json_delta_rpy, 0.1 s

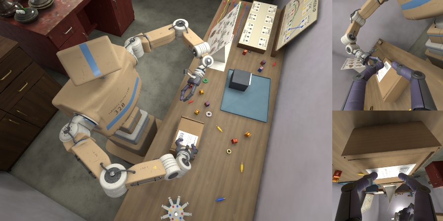R 498 -69 898, -4 66 -75, -99 5 10, 48, tips 0 -31 145, 0 33 147. L 397 127 1004, -19 -92 -33, -62 37 -69, 16, tips 0 17 146, 0 -16 147. Base. Camera 503 -317 1785, -19 39 -90, 92 39 -3

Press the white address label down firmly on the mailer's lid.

{"right": {"position": {"x": 0.4, "y": 0.1, "z": -0.4}, "grip": 0.40}}
